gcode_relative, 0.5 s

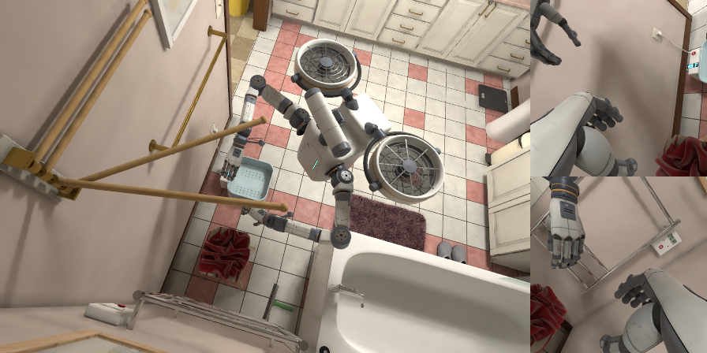R 467 -121 962, 42 19 -88, 55 72 42, 56, tips 15 11 125, 21 82 125, 4 82 125, -12 83 122, -27 85 109. L 471 96 853, 41 -9 -91, -2 99 -11, 55, tips 15 -11 124, 21 -82 126, 4 -82 125, -12 -83 122, -27 -85 109. Camera 704 407 2281, -26 -31 -92, -87 49 8

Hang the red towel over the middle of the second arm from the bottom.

T1 G91 G1 X-0.1 Y0.2 Z-38.9 A0.0 B0.0 C0.0 S56.3
T2 G91 G1 X0.1 Y0.1 Z-39.1 A0.0 B0.0 C0.0 S55.7
